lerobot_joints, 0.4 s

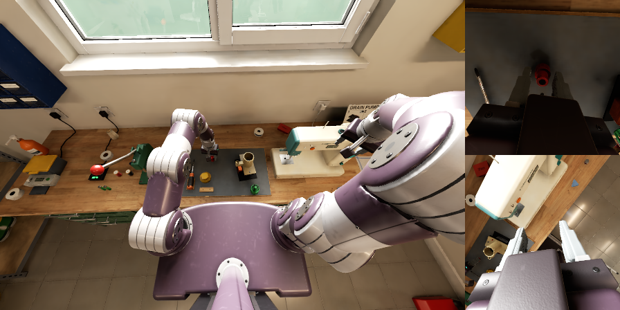R joints 42 -13 12 122 0 38 0, 306 -410 447, 27 -24 -93, -68 -74 -1, 56. L joints -9 68 12 76 1 23 -1, 505 118 45, 0 -1 -100, -16 -99 1, 38. Torso joints 890. Base. Camera 10 -2 890, 52 -1 -86, -2 -100 0
{"right_j1.pos": 42.2, "right_j2.pos": -12.7, "right_j3.pos": 12.4, "right_j4.pos": 121.5, "right_j5.pos": 0.3, "right_j6.pos": 37.6, "right_j7.pos": 0.3, "right_grip.pos": 59, "left_j1.pos": -8.9, "left_j2.pos": 68.3, "left_j3.pos": 12.2, "left_j4.pos": 76.3, "left_j5.pos": 0.8, "left_j6.pos": 23.1, "left_j7.pos": -0.8, "left_grip.pos": 40, "t1.pos": 890.1, "forward.pos": 0.0, "left.pos": 0.0, "turn_left.pos": 0.0}

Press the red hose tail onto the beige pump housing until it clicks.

{"right_j1.pos": 42.2, "right_j2.pos": -12.7, "right_j3.pos": 12.4, "right_j4.pos": 121.6, "right_j5.pos": 0.4, "right_j6.pos": 37.6, "right_j7.pos": 0.3, "right_grip.pos": 59, "left_j1.pos": -8.9, "left_j2.pos": 68.2, "left_j3.pos": 12.2, "left_j4.pos": 76.3, "left_j5.pos": 0.7, "left_j6.pos": 23.4, "left_j7.pos": -0.8, "left_grip.pos": 0, "t1.pos": 890.1, "forward.pos": 0.0, "left.pos": 0.0, "turn_left.pos": 0.0}
